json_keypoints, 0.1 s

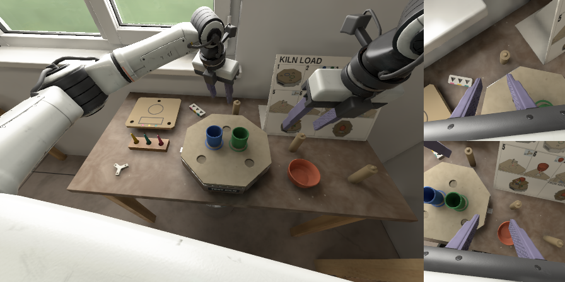R 464 -150 227, 31 7 -95, 19 -98 -1, 68. L 627 87 153, 34 -11 -93, -30 -96 0, 56. Base. Camera 142 16 523, 59 13 -80, 22 -98 0
{"right": {"points": [426.3, -158.5, 340.5, 455.4, -106.3, 227.5, 472.5, -192.9, 226.4]}, "left": {"points": [586.6, 100.5, 265.2, 616.0, 51.0, 153.2, 638.6, 123.9, 152.9]}, "base": [0.0, 0.0, 0.000]}

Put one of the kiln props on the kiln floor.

{"right": {"points": [427.3, -205.8, 347.2, 462.4, -160.1, 233.1, 465.8, -248.4, 232.9]}, "left": {"points": [612.7, 69.3, 245.3, 640.6, 17.3, 134.0, 668.3, 88.5, 133.9]}}
